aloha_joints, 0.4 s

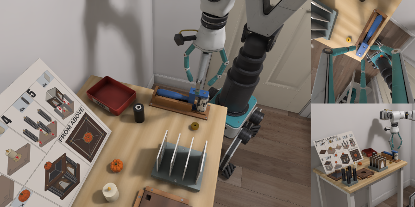R joints 100 31 -80 124 98 -98 -108, 483 -22 125, 1 0 -100, -93 -36 -1, 54, tips 0 -33 199, 29 17 199, -29 17 199. Torso joints 253. Base. Camera 934 174 598, -49 -41 -77, -64 77 0
[1.740, 0.550, -1.391, 2.172, 1.705, -1.718, -1.881, 0.31, 0.000, -0.033, 0.199, 0.029, 0.017, 0.199, -0.029, 0.017, 0.199, 0.253, 0.000, 0.000, 0.000]

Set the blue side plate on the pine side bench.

[1.737, 0.556, -1.392, 2.180, 1.709, -1.719, -1.878, 0.31, 0.000, -0.033, 0.199, 0.029, 0.017, 0.199, -0.029, 0.016, 0.199, 0.253, 0.000, 0.000, 0.000]
